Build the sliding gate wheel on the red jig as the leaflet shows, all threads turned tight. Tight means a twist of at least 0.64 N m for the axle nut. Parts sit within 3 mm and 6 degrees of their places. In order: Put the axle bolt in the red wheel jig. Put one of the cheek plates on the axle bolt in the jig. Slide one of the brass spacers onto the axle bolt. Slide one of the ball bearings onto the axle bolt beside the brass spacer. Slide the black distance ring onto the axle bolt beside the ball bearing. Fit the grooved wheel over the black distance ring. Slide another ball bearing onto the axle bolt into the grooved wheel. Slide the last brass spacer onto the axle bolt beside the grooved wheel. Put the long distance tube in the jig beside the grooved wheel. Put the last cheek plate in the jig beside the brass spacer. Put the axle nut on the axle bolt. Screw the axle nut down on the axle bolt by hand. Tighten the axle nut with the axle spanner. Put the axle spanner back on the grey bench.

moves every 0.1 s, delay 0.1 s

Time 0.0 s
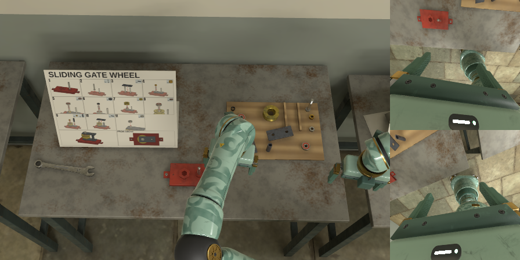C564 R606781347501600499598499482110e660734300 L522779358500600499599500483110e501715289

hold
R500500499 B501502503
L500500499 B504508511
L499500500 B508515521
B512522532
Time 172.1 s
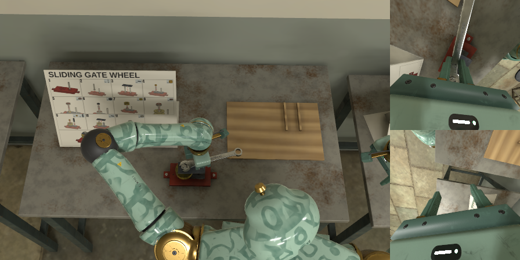C564 R632800364500600500461500592070e682762313 L502831383501600501523501403019e439748360

L500500496499505501500
L500500497499504500500
L500499497499505500500
L500499496
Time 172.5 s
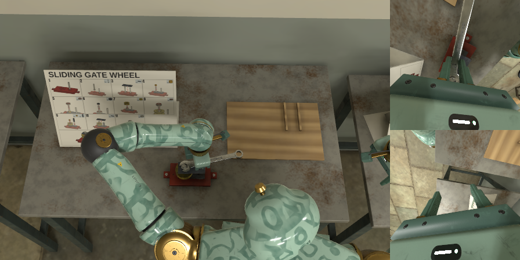C564 R632800364500600500461500592070e682762313 L502831383500600501520500402019e439748360

L500499496500505500500
hold
hold
hold
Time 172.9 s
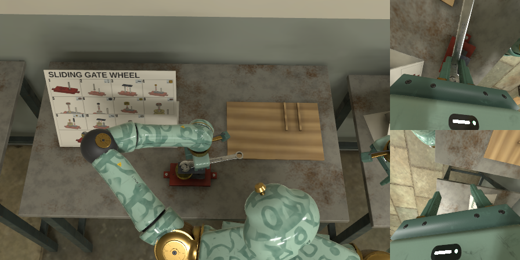C564 R632800364500600500461500592070e682762313 L502831382501600501517501401019e439748360

L499500499499499501500
L499500501499495501500
L498499503499490500500
L498499505500487499500
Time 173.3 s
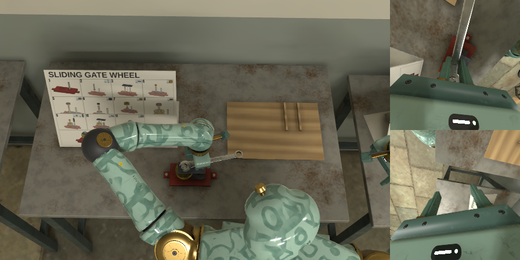C564 R632800364500600501461500592070e682762313 L502831383500600500525500403019e440747360

L498499504500487500500e499502500
L499499504500490500500e501501501
L504499505500494500500e506498504
L509498507
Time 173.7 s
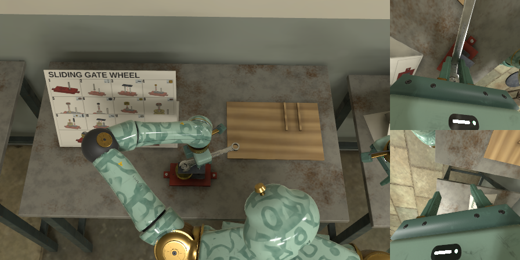C564 R632800364500600501461499592070e682762313 L501831385500600500538500408019e440747360

L513496509
L513492509
L500483501
L482476491
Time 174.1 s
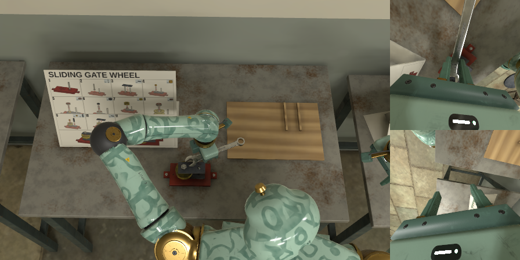C564 R633800364500600500461500592070e682762313 L506829389499600500539500408019e445745364

L462482479e460503466
L449493472e449516455
L447499471e451524450
L451500472500498501500e458532449
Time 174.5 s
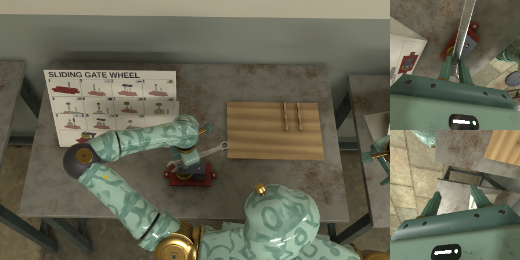C564 R632800364500600501461499592070e682762313 L489823379501600500539500408019e430747350

L456500476500489501500
L461500480499479501500
L466500484499473501500
L469500488499471501500
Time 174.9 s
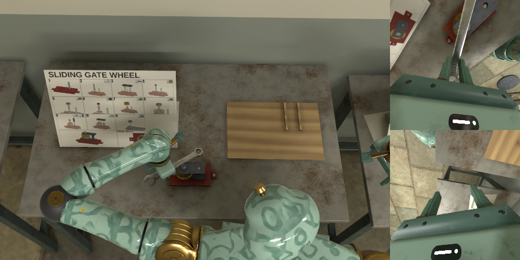C564 R632800364500600501461499592070e682762313 L470823369501600501562500422019e413767324

L472500491499470501500
L473500492500470501500
L474500494500471500500e499524476
L474500495499470500500e501516481
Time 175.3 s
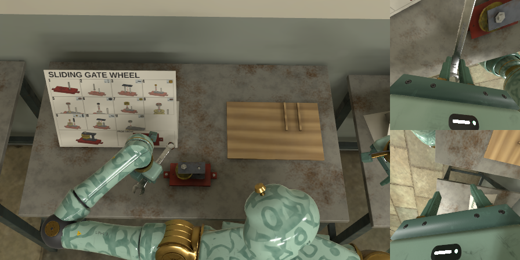C564 R632800364500600500461499592070e682762313 L459823366501600501587500451019e411780315

L475500497499470501500e500512483
L476500499500471501500
L476500499500471500500
L476499500500470500500
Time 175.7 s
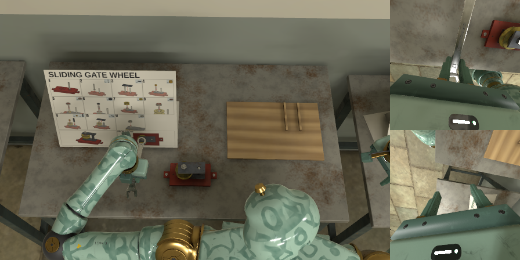C564 R632800364500600500461500592070e682762313 L448823365501600500600499498019e411787305

L476499501500470500500
L477499502500471501500
L477499503500472501500
L477499505500471500500
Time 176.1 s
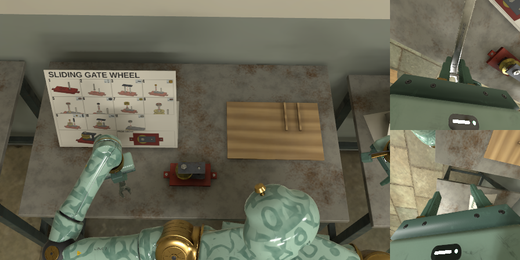C564 R632800364500600501461499592070e682762313 L439823366500600500593500536019e412787302

L477499506500471500500
L477499506500472500500
L476499507501472500500
L475499509501472501500
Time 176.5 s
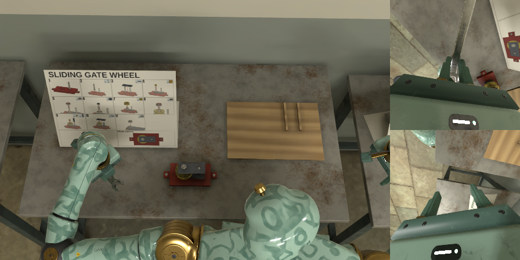C564 R632800364500600501461499592070e682762313 L428823368501600500569500572019e411786301

L474499510500471501500
L473499511500472500500
L469499513500472500500
L465500515501475500500
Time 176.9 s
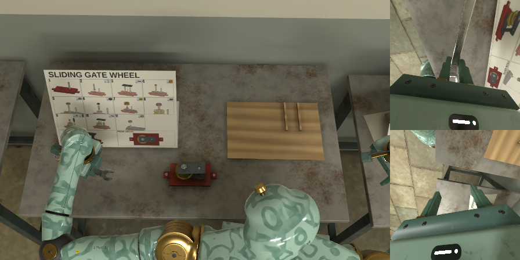C564 R632800364500600501461499592070e682762313 L417823373501600499532500595019e411784302

L458505518501485501500
L455512519
L464525515
L477535510
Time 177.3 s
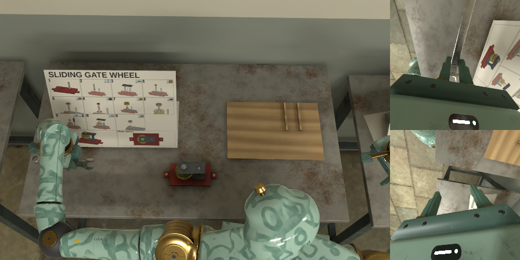C564 R632800364500600501461499592070e682762313 L398830381501600499513501599019e411779311

L488537505
L496534502
L500528500
L501522499
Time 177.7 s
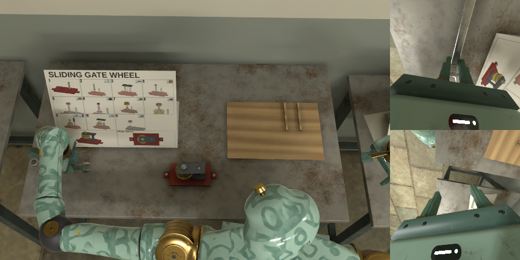C564 R632800364500600501461499592070e682762313 L394845382500600500513500599019e411779313

L501515499
L500509500
hold
hold
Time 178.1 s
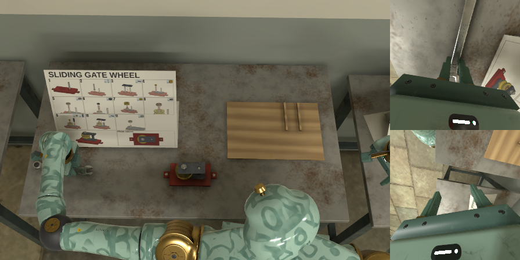C564 R632800364500600501461499592070e682762313 L394849382500600500514500599019e411779314

hold
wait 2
L502500500
hold
hold
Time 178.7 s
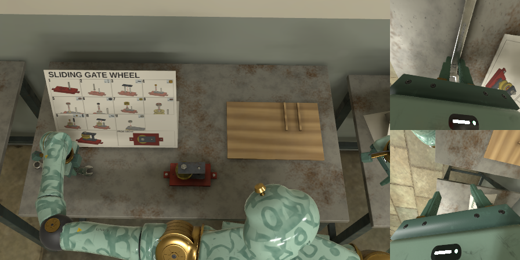C564 R632800364500600501461500592070e682762313 L395849382500600500514500599019e411779314

hold
L500500500
L500501500
L500503499
L500504499
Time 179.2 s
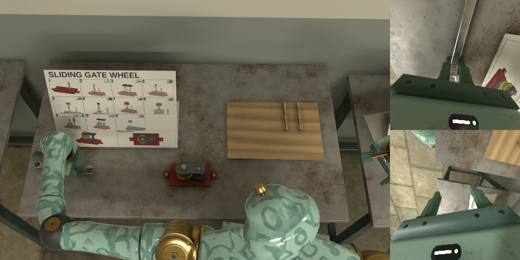C564 R632800364500600501461500592070e682762313 L395850382500600500514500599019e411779314

L500503499
L500503500
L500499500
hold
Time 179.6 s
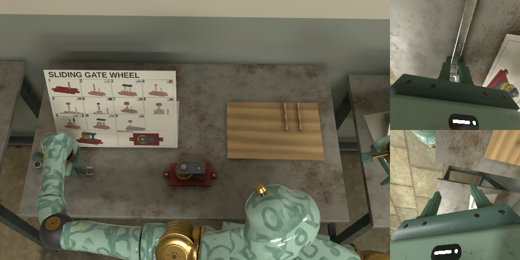C564 R633800364500600501461499592070e682762313 L395851382500600500514500599019e411778314

hold
hold
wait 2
L501500500500500500517
hold
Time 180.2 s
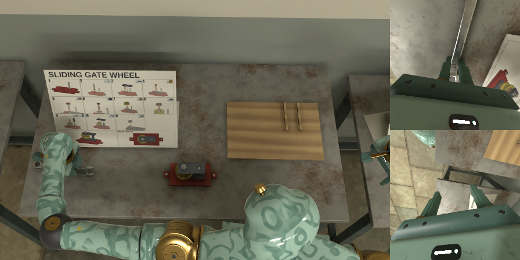C564 R632800364500600501461500592070e682762313 L395851382500600500514500599019e411778314

hold
hold
L500498500
L500493499
L500485499500500500505
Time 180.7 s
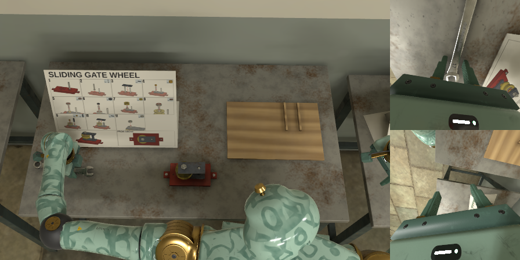C564 R632800364500600501461500592070e682762313 L395851382500600500514500599036e411778314

L500472499
L500460500500500500521
L500453500
L500452499499500500510
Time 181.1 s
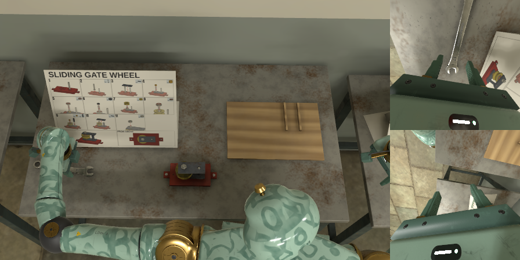C564 R632800364500600501461500592070e682762313 L395839382500600500514500599057e411780312

L500459499
L500468500500500500503
L500478500
L501487499
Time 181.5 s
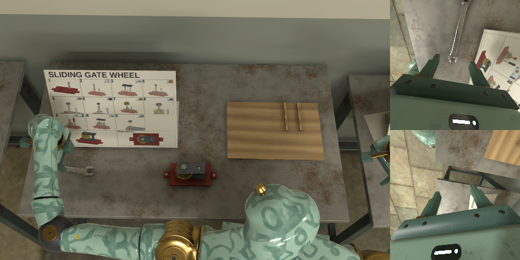C564 R632800364500600501461500592070e682762313 L395822382500600501514499599070e411778313

L500493500
L500498500
hold
hold
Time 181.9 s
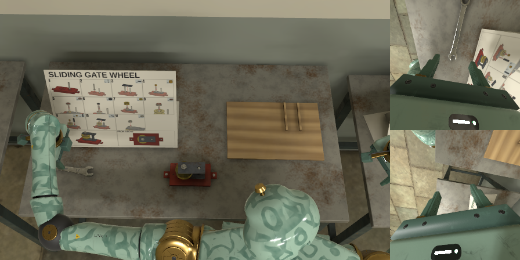C564 R632800364500600501461500592070e682762313 L395818382500600500514500599070e411777313

hold
hold
hold
L499499499
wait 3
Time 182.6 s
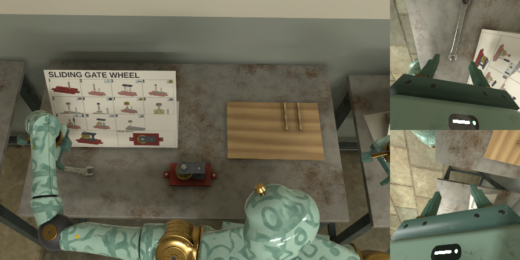C564 R632800364500600501461499592070e682762313 L395818382500600500514500599070e411777313

hold
hold
hold
hold
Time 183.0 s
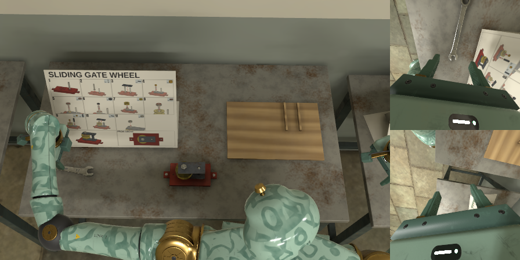C564 R632800364500600501461500592070e682762313 L395818382500600500514500599070e411777313

hold
hold
hold
hold
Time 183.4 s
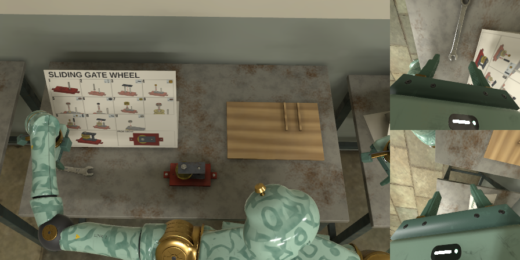C564 R632800364500600501461500592070e682762313 L395818382500600500514500599070e411777313

done
